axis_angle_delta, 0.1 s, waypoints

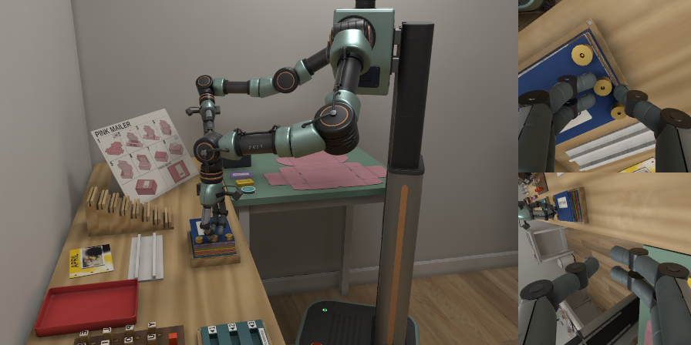R 577 14 215, -31 71 -63, 25 -58 -78, 10, tips 0 -14 146, 12 13 146, -12 13 146. L 386 522 92, 1 0 -100, 11 99 0, 18, tips 0 18 146, 12 -17 147, -12 -17 147. Base. Camera -32 1619 668, 24 -91 -33, -97 -25 -1

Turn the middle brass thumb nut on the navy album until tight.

right position: 0.0 0.0 0.0; rotation: 0.54 -0.77 0.34 0.3; gripper: 1.0; thumb: 0.0 0.0 0.0; index: 0.0 -0.1 -0.1; middle: 0.0 0.0 0.0
left position: -0.1 0.1 -0.1; rotation: 0.00 0.00 1.00 17.8; gripper: 1.9; thumb: 0.0 0.0 0.0; index: 0.0 -0.1 0.0; middle: 0.0 0.0 0.0
base: 0.0 0.0 0.0
